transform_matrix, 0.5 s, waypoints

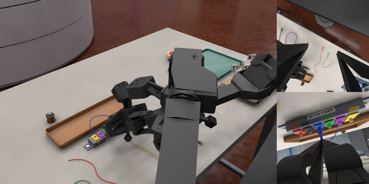R 580 -43 61, 87 -12 -47, 15 99 2, 0. L 275 63 210, 1 -2 -100, -11 99 -2, 66. Camera 82 432 627, 52 -64 -56, -78 -63 0
right matrix: -0.467 0.146 0.872 0.580 0.084 0.989 -0.121 -0.043 -0.880 0.017 -0.474 0.061; gripper: 0.000
left matrix: -0.994 -0.109 0.006 0.275 -0.109 0.994 -0.023 0.063 -0.004 -0.024 -1.000 0.210; gripper: 0.066

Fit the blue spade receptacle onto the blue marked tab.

right matrix: -0.467 0.146 0.872 0.580 0.086 0.989 -0.120 -0.043 -0.880 0.019 -0.475 0.059; gripper: 0.015
left matrix: -0.994 -0.110 0.005 0.276 -0.110 0.994 -0.025 0.064 -0.003 -0.025 -1.000 0.210
